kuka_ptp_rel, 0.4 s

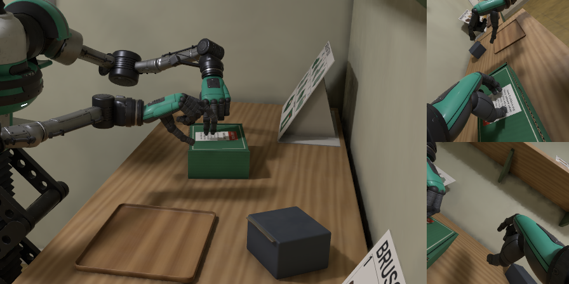R joints 67 50 -81 123 160 57 -91, 559 -55 167, 75 19 -64, 62 17 77, 41, tips 14 9 125, 15 85 126, 7 44 74, -10 40 66, -21 39 60. L joints 58 42 -40 87 87 -81 -44, 542 166 101, 1 -3 -100, -27 96 -3, 36, tips 15 -21 124, 24 -72 126, 6 -72 125, -10 -40 66, -21 -39 60. Torso joints 268. Base. Camera 768 -1230 533, -14 94 -32, 99 16 2

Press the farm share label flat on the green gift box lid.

R: PTP_REL {A1 0.00, A2 -0.03, A3 -0.02, A4 0.21, A5 -0.03, A6 0.23, A7 -0.11}
R: GRIP(41.3)
L: PTP_REL {A1 8.70, A2 -9.78, A3 -1.64, A4 -23.07, A5 -1.94, A6 -1.54, A7 -11.60}
L: GRIP(36.8)
